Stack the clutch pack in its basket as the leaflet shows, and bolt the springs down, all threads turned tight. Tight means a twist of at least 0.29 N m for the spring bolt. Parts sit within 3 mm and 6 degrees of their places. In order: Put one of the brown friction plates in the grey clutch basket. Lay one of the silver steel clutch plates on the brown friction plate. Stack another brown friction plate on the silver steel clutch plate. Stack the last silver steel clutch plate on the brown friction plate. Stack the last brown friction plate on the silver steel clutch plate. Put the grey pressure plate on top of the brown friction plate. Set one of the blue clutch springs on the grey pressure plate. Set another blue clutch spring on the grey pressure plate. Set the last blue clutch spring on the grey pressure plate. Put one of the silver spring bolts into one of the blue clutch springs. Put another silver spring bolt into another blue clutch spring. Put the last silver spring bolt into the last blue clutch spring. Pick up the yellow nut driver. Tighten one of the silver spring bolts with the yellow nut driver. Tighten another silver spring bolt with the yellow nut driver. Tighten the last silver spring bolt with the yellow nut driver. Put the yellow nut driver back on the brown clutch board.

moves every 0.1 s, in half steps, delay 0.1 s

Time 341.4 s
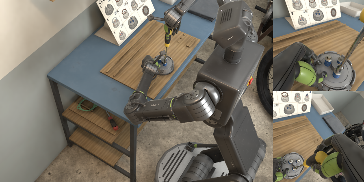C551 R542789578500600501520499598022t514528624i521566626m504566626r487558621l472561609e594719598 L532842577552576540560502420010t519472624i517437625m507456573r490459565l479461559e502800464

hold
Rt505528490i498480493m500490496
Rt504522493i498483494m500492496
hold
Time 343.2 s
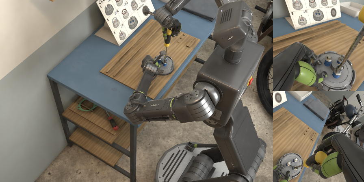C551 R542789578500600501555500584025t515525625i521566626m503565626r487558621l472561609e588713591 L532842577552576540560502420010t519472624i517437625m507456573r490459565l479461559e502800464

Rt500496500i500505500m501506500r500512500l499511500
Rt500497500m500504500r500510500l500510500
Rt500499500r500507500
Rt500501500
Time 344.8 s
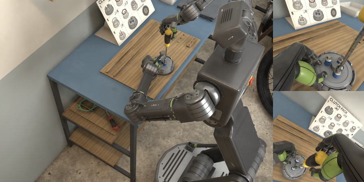C551 R542790578500600501416500554046t515517625i521577626m504577626r487578621l472580609e627726605 L532842577552576540560502420010t519472624i517437625m507456573r490459565l479461559e502800464

R500498500500414500500
R500498500499418498500
R499498498500420500500
R499498498498422501500
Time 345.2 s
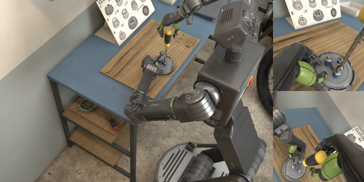C551 R543790578500600501400500495046t515517625i521577626m504577626r487578621l472580609e637734605 L532842577552576540560502420010t519472624i517437625m507456573r490459565l479461559e502800464

R500498500500422500500e496532508
R500498500500422500500t500503500i500497500m500498500r501499500l500498500e479542512
R502500499499416498500t500505499i500496499r501497500l500497500e462540513
R501500497499404498500t501510499i500494499m500498499r500497500
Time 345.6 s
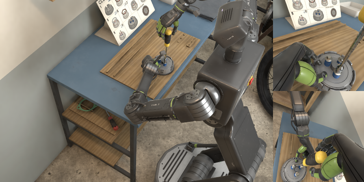C551 R543790578500600501420501440041t515519624i521575626m504575626r488577621l472578609e634742607 L532842577552576540560502420010t519472624i517437625m507456573r490459565l479461559e502800464

R499498496500422500500t500501500i500499500m500499500
R497498497501464502500i500501500
hold
R503498497500500500500t500498500
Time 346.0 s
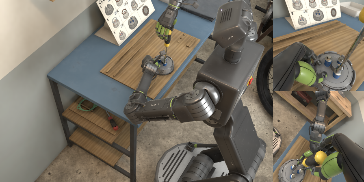C551 R542790578499600500445500416038t515521624i521574625m504575625r487575621l472577609e627743608 L532842577552576540560501420010t519472624i517437624m507456573r490459565l479461559e502800464

hold
Rt500499500
Rt500501500i500499500m500498500r500499500l501498500
Rt500505500i500496500m500495500r500495500l501494500
Rm500495500
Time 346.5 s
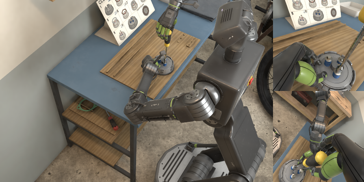C551 R543790577499600500445500416036t515521624i521573625m504572625r487573621l473574609e627743608 L532842577552576540560502420010t519472624i517437625m507456573r490459565l479461559e502800464

Rt500504500i500496500m500495500r500495500l500495500
Rt500504500i500496500m500495500r500495500l500495500
Ri500496500m500495500r500495500l500495500
Rt500504500i500496500m500494500r500495500l500495500
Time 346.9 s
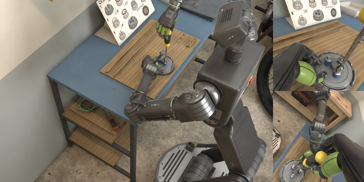C551 R543790577499600500445500416026t515526624i521568625m504566626r487567621l473568609e627743608 L532842577552576540560502420010t519472624i517437625m507456573r490459565l479461559e502800464

Rt500501500i499500500m500499500r500495500l500496500
Rt501514496i499494498m500497498
Rt502527491i499488496m501494497
Rt503533487i500483495m501490496
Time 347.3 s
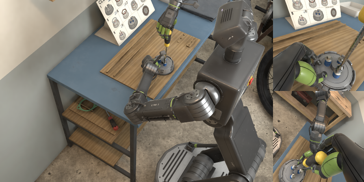C551 R543790577499600500445500416024t515527624i521567625m504566626r487562621l473564609e627743608 L532842577552576540560502420010t519472624i517437625m507456573r490459565l479461559e502800464

R499498498500518500500t503531488
R499498498500550500500i499482495m500488496r500498500l500499500
R501498497500568500500i499482494m500487495
R501498497500572500500t503527490i499483495m500488496r500499500l500499500
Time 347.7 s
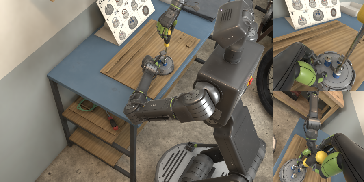C551 R543790578500600500423500436022t515529624i521567625m504566626r487560621l473563609e633743608 L532842577552576540560502420010t519472624i517437625m507456573r490459565l479461559e502800464

R499498498501556502500t504530488i499482494m501488495
R499498496501526502500i499482494
R499498498500506500500t503527490i499484495m501489496
Rt502521493i500487496m500491497
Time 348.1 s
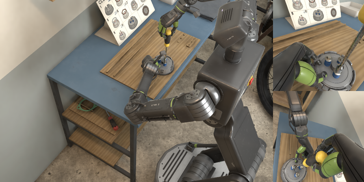C551 R543790577499600500409499458022t515529624i521567625m504566626r487560621l473562609e636743607 L532842577552576540560502420010t519472624i517437625m507456573r490459565l479461559e502800464

R499498498
R499498498500520500500
R499498498500554500500
R501498496500568500500e503488497
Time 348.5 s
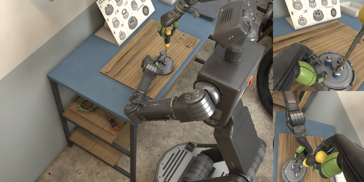C551 R542790578500600500405500468023t515529624i521566625m503566626r487560621l473562609e637743607 L532842577552576540560502420010t519472624i517437625m507456573r490459565l479461559e502800464

R499498496500546500500t503523492m501490496
Rt503526490i499485495m501489496
R499498498500502500500t503524492i499486496m501490496
Rt503521493i499487496
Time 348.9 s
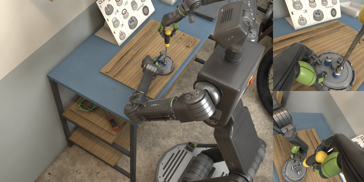C551 R542790578500600500400500495023t515529624i521566625m504566626r487560621l473562609e637741607 L532842577552576540560502420010t519472624i517437625m507456573r490459565l479461559e502800464

hold
R501498497500508500500
R501498497500538500500
R499498496500568500500
R497498497501558502500t503524492i500486496
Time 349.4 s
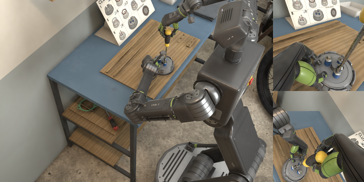C551 R543790578500600500400500507023t515528624i521566625m504566626r487560621l473562609e637741607 L532842577552576540560502420010t519472624i517437625m507456573r490459565l479461559e502800464

R497498499501526502500t503527490i500484495m500489496e484504503
R499498498500506500500t503529489
Rt502521493i499487496m500491496
R501498497
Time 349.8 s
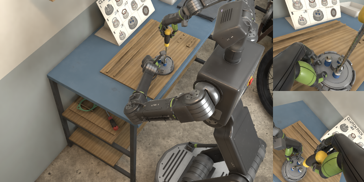C551 R542790577499600501406499533022t515529624i522566625m503566626r487560621l473562609e632741607 L532842577552576540560502420010t519472624i517437625m507456573r490459565l479461559e502800464

hold
R499498498500502500500
R499498498500528500500
R499498498500568500500
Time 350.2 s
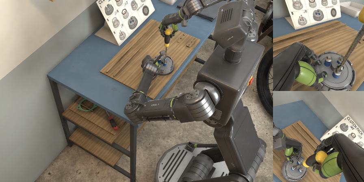C551 R542790578500600500408500540023t515529624i521566625m503566625r487560621l473562609e631740608 L532842577552576540560502420010t519472624i517437625m507456573r490459565l479461559e502800464

R499498496500566500500t503523492m501490496
R497498497501534502500
Rt503521493m501490497
hold
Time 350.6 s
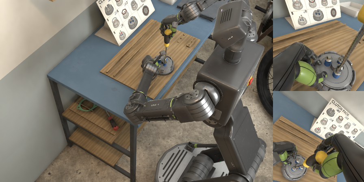C551 R542790578499600500425499566023t515529624i521566625m504566626r487560621l473562609e622738608 L532842577552576540560502420010t519472624i517437625m507456573r490459565l479461559e502800464

hold
R499498498499526498500
R499500498499568498500e424472494
R499498496500568500500t504523492m500490496
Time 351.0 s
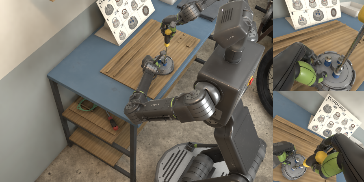C551 R542790578500600500435500576023t515529624i522566625m504566626r487560621l473562609e620737608 L532842577552576540560502420010t519472624i517437625m507456573r490459565l479461559e502800464

R499498498503534501500t504526490i499485495m500489495
Rt504524492i499486496m500489496
Rt504523492
Rt505527490i499484495
